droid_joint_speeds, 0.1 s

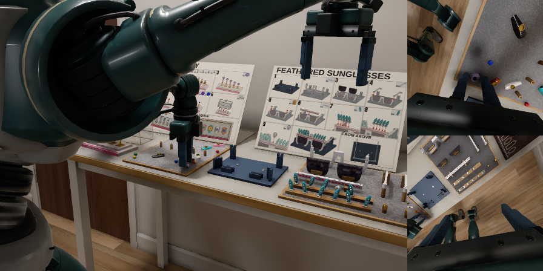R joints 125 44 -110 86 -66 98 -141, 489 -257 297, 0 0 -100, 0 -100 0, 110. L joints 85 36 -101 111 -99 78 19, 403 117 30, 0 0 -100, 84 55 0, 30. Torso joints 332. Base. Camera -120 -647 376, 58 76 -28, 79 -61 1

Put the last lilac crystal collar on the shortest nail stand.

[0.00, 0.00, 0.00, 0.00, 0.00, 0.00, 0.00, 0.00, -0.02, -0.01, -0.01, -0.04, -0.02, -0.02, -0.02, 0.73, 0.000, 0.000, 0.000, 0.00]
